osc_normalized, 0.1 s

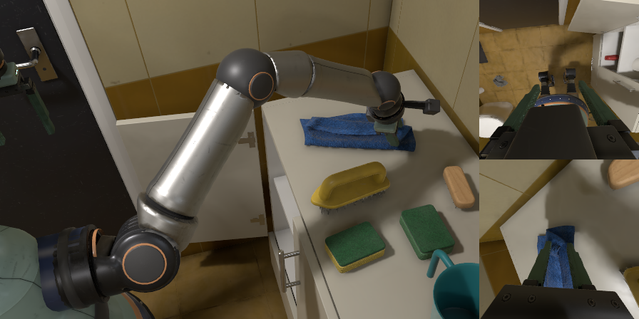R 312 -760 888, 30 -37 -88, -76 46 -46, 32. L 346 -37 1084, 0 0 -100, 0 -100 0, 80. Camera -378 -351 1686, 67 -6 -74, -21 -97 -11

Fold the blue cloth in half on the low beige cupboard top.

[0.006, 0.001, -0.009, 0.000, 0.000, 0.000, 0.36, 0.000, 0.000, 0.000, 0.000, 0.000, 0.000, -1.00]
